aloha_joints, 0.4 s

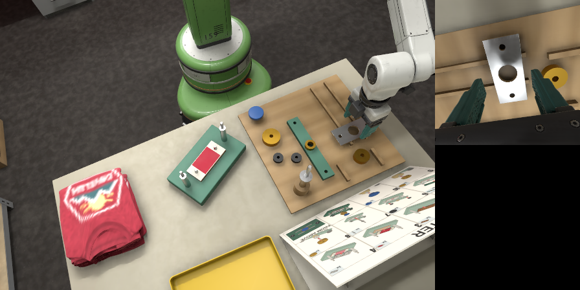R joints -69 72 108 73 -77 -68 74, 782 233 865, 0 0 -100, 99 11 0, 68. Torso joints 549. Base. Camera 1125 -199 1660, -46 4 -89, 28 95 -10
[-1.199, 1.251, 1.893, 1.271, -1.339, -1.182, 1.286, 0.72, 0.549, 0.000, 0.000, 0.000]

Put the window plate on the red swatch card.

[-1.193, 1.239, 1.895, 1.255, -1.331, -1.174, 1.291, 0.72, 0.549, 0.000, 0.000, 0.000]
